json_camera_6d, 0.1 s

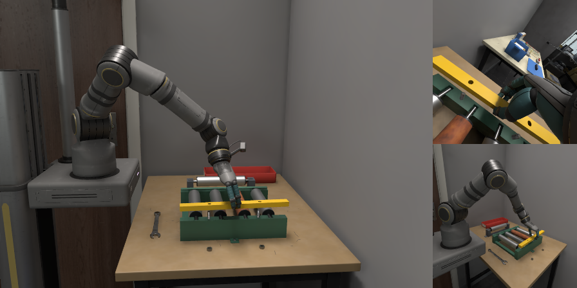R 50 161 950, 20 95 22, 9 21 -97, 16, tips 13 23 105, 21 52 106, 6 53 105. Base. Camera 465, 1 -98 -21
{"arm": {"position": [0.050, 0.161, 0.950], "rotation": [0.976, -0.213, 0.042, 0.088, 0.209, -0.974], "gripper": 0.016, "thumb": [0.013, 0.023, 0.105], "index": [0.021, 0.052, 0.106], "middle": [0.006, 0.053, 0.105]}, "base": [0.000, 0.000, 0.000]}

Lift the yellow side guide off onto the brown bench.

{"arm": {"position": [0.054, 0.167, 0.900], "rotation": [0.976, -0.213, 0.042, 0.087, 0.209, -0.974], "gripper": 0.002, "thumb": [0.015, 0.046, 0.097], "index": [0.018, 0.039, 0.101], "middle": [0.005, 0.043, 0.101]}, "base": [0.000, 0.000, 0.000]}
